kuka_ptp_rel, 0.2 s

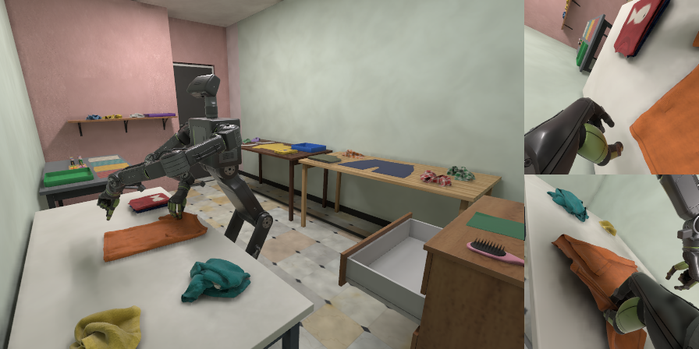R joints 50 32 -119 129 -21 -70 85, 253 5 806, 19 16 -97, 72 65 25, 0, tips 15 38 123, 21 49 125, 3 45 124, -13 47 122, -28 49 110. L joints 79 20 -99 77 91 -34 -47, 561 -21 890, 38 0 -92, 5 100 2, 17, tips 15 -24 124, 15 -69 125, 7 -44 74, -10 -41 66, -22 -40 59. Torso joints 464. Base. Camera 634 1254 1370, -57 -77 -27, -80 60 -2

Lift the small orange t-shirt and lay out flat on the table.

L: PTP_REL {A1 -3.34, A2 -3.23, A3 -0.20, A4 -4.88, A5 -1.92, A6 2.70, A7 -2.24}
